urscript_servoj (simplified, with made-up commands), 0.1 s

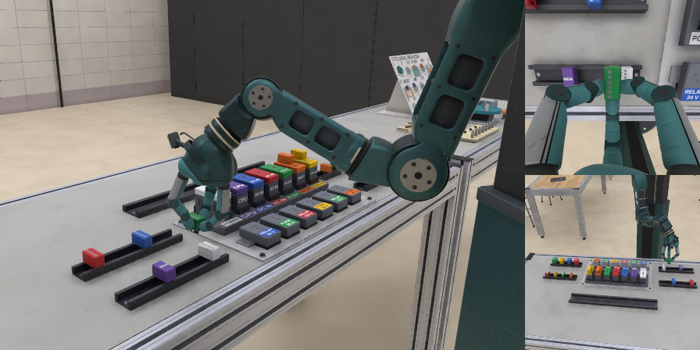R joints -62 9 109 16 -73 146, 271 397 895, 18 13 -98, 8 -99 -11, 13, tips 0 -17 151, 15 9 151, -9 5 149. Torso joints 716. Base. Camera -532 512 1245, 91 -26 -31, -27 -96 2
servoj([-1.0877, 0.1575, 1.9044, 0.2830, -1.2784, 2.5458])
rq_move(232)
set_thumb([0.000, -0.017, 0.151])
set_index([0.015, 0.009, 0.151])
set_middle([-0.009, 0.005, 0.149])
set_torso([0.716])
set_base([0.000, 0.000, 0.0000])

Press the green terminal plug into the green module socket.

servoj([-0.9325, 0.1695, 1.9715, 0.3831, -1.4021, 2.4431])
rq_move(206)
set_thumb([0.000, 0.016, 0.128])
set_index([-0.025, -0.014, 0.114])
set_middle([0.022, -0.013, 0.119])
set_base([0.000, 0.000, 0.0001])
